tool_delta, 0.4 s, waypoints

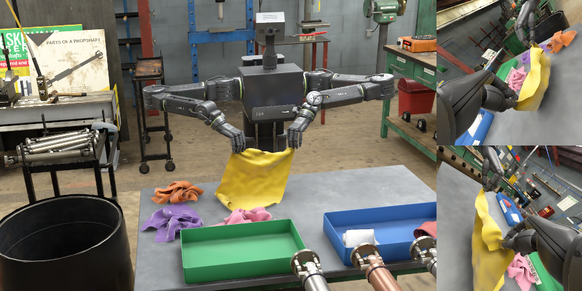R 47 722 1758, 21 97 -15, 79 -25 -55, 0, tips 15 41 104, 17 53 106, 3 40 106, -11 41 102, -23 42 92. L 258 722 1783, -16 97 -20, 64 26 72, 0, tips 13 -33 105, 21 -40 105, 3 -40 106, -10 -38 103, -24 -40 92. Base. Camera 1735, -2 37 93, 100 4 0

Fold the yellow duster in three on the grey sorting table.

R507542452488497506500t499514494i500492498m501494497r500500500l500500500 L466503440512498494501t502482493i496509496m500506497r500499500l500499500 B500500500
